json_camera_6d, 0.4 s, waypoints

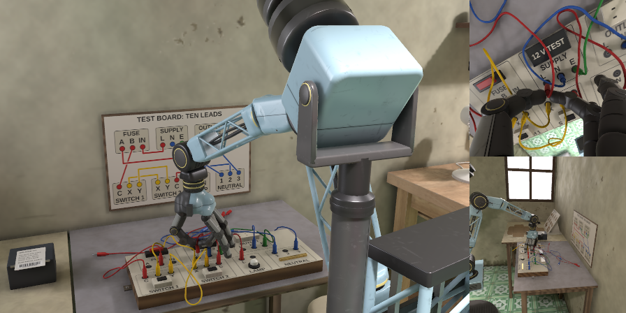R -109 258 1344, 3 95 30, 99 2 -16, 4, tips 0 -15 159, 30 95 176, 0 12 161, -30 95 176. Camera 1519, 0 -96 -27
{"arm": {"position": [-0.109, 0.258, 1.344], "rotation": [0.162, -0.305, 0.939, 0.986, 0.023, -0.163], "gripper": 0.004, "thumb": [0.000, -0.015, 0.159], "index": [0.030, 0.095, 0.176], "middle": [0.000, 0.012, 0.161], "ring": [-0.030, 0.095, 0.176]}}

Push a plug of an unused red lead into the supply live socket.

{"arm": {"position": [-0.110, 0.266, 1.347], "rotation": [0.161, -0.306, 0.938, 0.987, 0.022, -0.162], "gripper": 0.000, "thumb": [0.000, 0.001, 0.149], "index": [0.030, 0.096, 0.175], "middle": [0.000, -0.012, 0.145], "ring": [-0.030, 0.096, 0.176]}}
